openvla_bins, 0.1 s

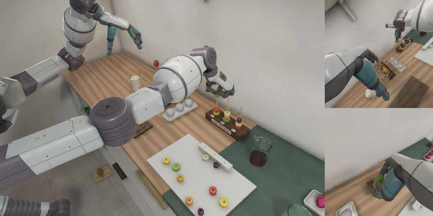R 265 -64 1035, -5 52 85, 94 31 -13, 14, tips 26 33 134, 26 80 134, 9 56 78. L -175 -275 990, 11 79 60, -94 28 -19, 119, tips 22 14 152, 30 -130 154, 6 -130 154. Base. Camera 756, -11 -79 -60

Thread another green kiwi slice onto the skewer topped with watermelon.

128 129 129 128 128 128 1 128 129 127 128 128 128 128 128 128 128 128 128 128 128 128 255 128 128 128 128 128 128 128 128 128 128 128 128
